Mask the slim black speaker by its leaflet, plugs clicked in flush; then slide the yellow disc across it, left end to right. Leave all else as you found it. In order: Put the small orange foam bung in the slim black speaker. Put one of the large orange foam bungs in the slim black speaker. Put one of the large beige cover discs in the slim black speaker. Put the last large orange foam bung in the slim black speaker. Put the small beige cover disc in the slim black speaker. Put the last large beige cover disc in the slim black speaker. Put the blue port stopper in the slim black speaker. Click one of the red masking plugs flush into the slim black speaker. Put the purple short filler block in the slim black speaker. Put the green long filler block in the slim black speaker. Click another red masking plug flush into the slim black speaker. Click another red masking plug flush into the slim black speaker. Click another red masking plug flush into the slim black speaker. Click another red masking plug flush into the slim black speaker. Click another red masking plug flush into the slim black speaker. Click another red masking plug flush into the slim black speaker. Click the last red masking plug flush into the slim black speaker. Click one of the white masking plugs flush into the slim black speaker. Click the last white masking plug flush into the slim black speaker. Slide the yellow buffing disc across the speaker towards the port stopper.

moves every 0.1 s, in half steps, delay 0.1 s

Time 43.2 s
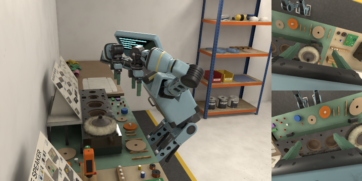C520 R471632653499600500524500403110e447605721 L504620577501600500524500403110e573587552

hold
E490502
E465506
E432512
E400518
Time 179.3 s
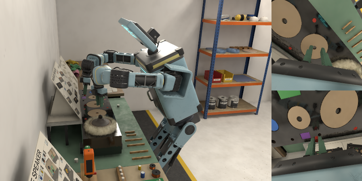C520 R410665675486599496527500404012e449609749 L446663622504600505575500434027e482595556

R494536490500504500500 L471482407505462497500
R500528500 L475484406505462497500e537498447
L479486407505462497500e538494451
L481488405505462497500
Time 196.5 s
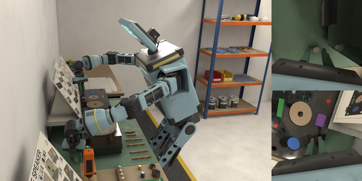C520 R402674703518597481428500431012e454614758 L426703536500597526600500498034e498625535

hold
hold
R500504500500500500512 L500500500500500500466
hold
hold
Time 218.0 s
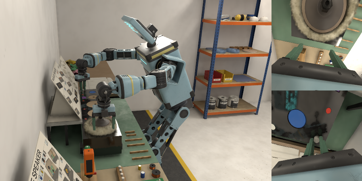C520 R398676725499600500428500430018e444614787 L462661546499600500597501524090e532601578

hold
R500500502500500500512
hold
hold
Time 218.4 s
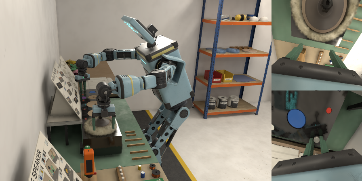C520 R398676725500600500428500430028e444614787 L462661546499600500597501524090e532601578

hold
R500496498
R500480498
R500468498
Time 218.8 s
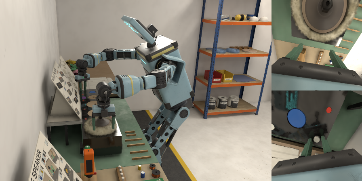C520 R398675725500600500428500430030e444614787 L462661546499600500597501524090e532601578

R500474500
hold
hold
R500500500500500500470
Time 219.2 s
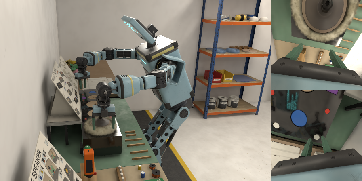C520 R398671725500600500428500430030e444612787 L462661546499600500597501524090e532601578

hold
hold
hold
R500504500
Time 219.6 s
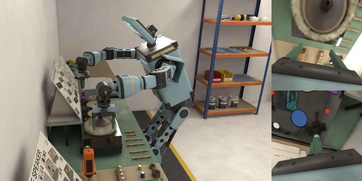C520 R398671725500600500428500430000e444612787 L462661546499600500597501524090e532601578

R500514500
R500526500
R500530500
R500526500
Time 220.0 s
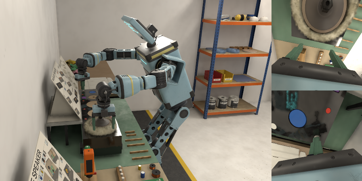C520 R398675725500600500428500430000e444613787 L462661546499600500597501524090e532601578

R500524500
R500528502
hold
R500518502502500499530
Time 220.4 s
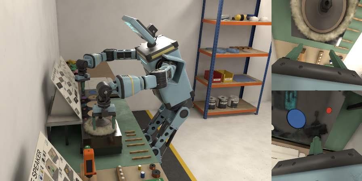C520 R398676725499600500428499430000e444615787 L462661546499600500597501524090e532601578

R500494500
R501472502
R500468500e501478506
hold
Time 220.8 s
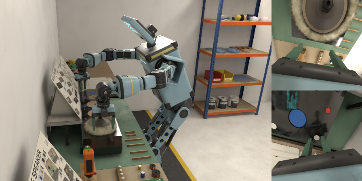C520 R397673725500600501428500430030e444614787 L462662546500600500597501524090e532601578

R502498500
hold
hold
hold
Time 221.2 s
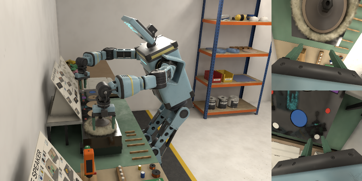C520 R398672725500600501428500430030e444612787 L462661546499600500597501524090e532601578

R507488522 L498516501500500498500
R515480547 L493532504
R521490569 L492540506
R526510580 L492540506
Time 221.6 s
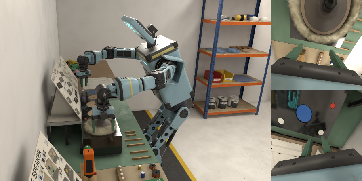C520 R400669732499600501428500430030e444611793 L461666546500600500597500524090e531603578

R528532581 L496530509
R524548574e524516570 L494516515
R519568558e522522553 L495508521502500500500
R514578544e518530535 L493504531e502492499
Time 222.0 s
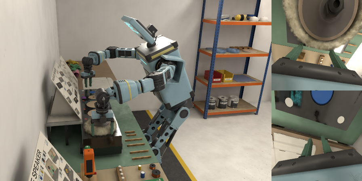C520 R405677749499600501428500430030e449613810 L460671549500600500597500524090e530605579

R510574527500500500500e510530517 L488500551e504488499
R505558514 L481500571
R501534504 L479500586
L478500593
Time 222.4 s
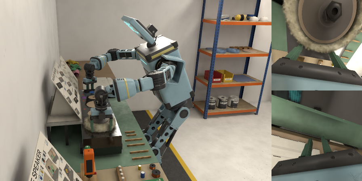C520 R407692754500600501428500430030e452619815 L457672561500600500597500524090e531603578

L477500595
L477500595e482490508
L477500595502500500500e475486510
L475500597
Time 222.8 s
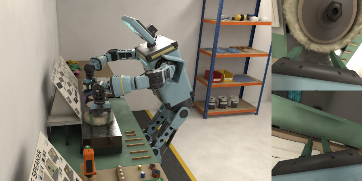C520 R407692754499600501428500430030e452620815 L452671582501600500597499525090e528602579

L477500597
L477500597
L477500595e460490521
L477500595e457488525
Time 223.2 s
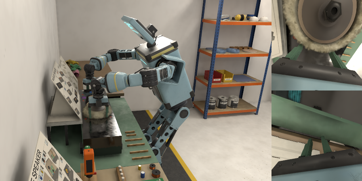C520 R407692754499600501428500430030e452620815 L447672602501600500597499525090e521601583

L475498595e457492527
L477502595e451496532
L477500595e450494535
L477498595501500502500e450498537
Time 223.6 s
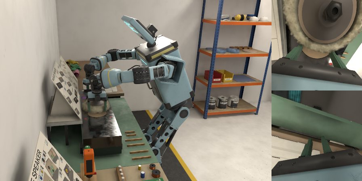C520 R407692754499600501428500430030e452620815 L442671623501600500597499525090e510599589

L477500595e449500541
L477500595e447494549
L475498595
L477500595
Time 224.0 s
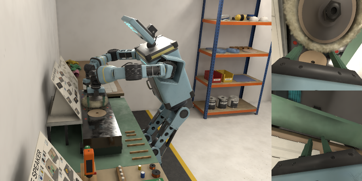C520 R407692754499600501428500430030e452620815 L437671644500600500597500525090e499598598

L477502595
L477500595
L478500593e455500567
L477500595e458498572
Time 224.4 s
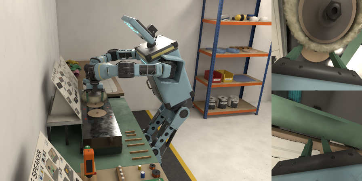C520 R407692754499600501428500430030e452620815 L432671664500600500597500525090e488599611

R500500500 L477500595e461504575
L478498593e465508576
L481500580e473508568
L485500564e481508555
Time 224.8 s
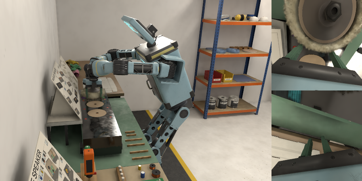C520 R407692754500600501428500430030e452620815 L427671684501600500597500525090e479599628

L489500536e490502533
L497502512
hold
hold
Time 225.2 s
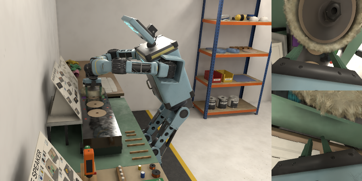C520 R407692754499600501428500430030e452620815 L426671691500600500597500525090e476600636

hold
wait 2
L499500498
hold
hold
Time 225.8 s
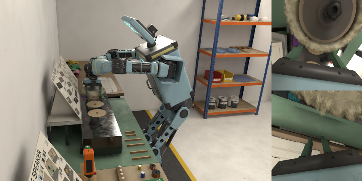C520 R407692754499600501428500430030e452620815 L425671691500600500597500525090e477600635

hold
L511484478
L525470457
L544456447
L560452448
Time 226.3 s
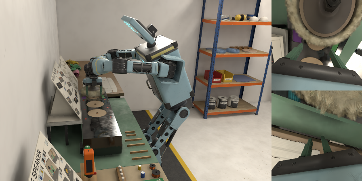C520 R407692754499600500428500430030e452620815 L428668686500600500597500525090e479598630

L570446455e543454430
L577448463500500498500
L570456474
L556468481
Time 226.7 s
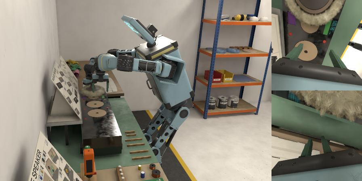C520 R407692754499600500428500430030e452620815 L443657676499600500597501525090e488589615

L533482489
hold
hold
L500500502
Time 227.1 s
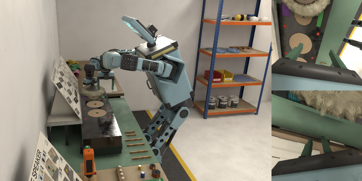C520 R407692754499600501428500430030e452620815 L450652673500600500597500525090e492586610

hold
hold
R507474506
R514446512
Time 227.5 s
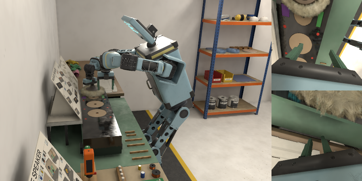C520 R407692754499600501428500430030e452620815 L450652674500600500597500525090e492586610

R524428520
R534426529500500500530
R541428535
R545436537e530468548
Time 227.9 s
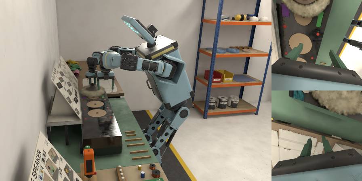C520 R413676759499600500428499430041e455614822 L450652674500600500597500524090e492586610

R545454537
R538472532
R522488520
hold
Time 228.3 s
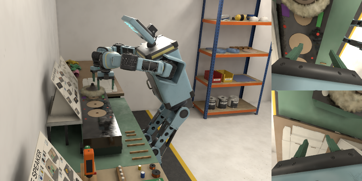C520 R422667766499600500428499430060e461609832 L450652674500600500597500524090e492586610

R500500500
hold
hold
hold
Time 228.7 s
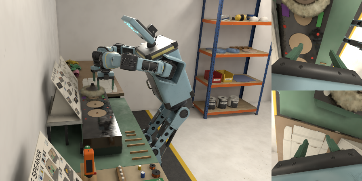C520 R422667767499600500428500430060e462609833 L450653674500600500597500525090e492586610

hold
hold
hold
hold
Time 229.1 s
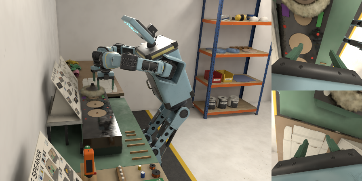C520 R422667767499600500428500430060e462609833 L450652674500600500597500524090e492586610

hold
hold
hold
hold
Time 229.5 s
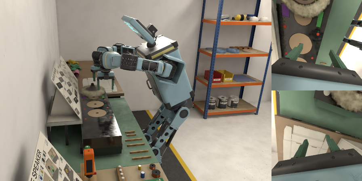C520 R422667767499600500428500430060e462609833 L450652674500600500597500524090e492586610

done
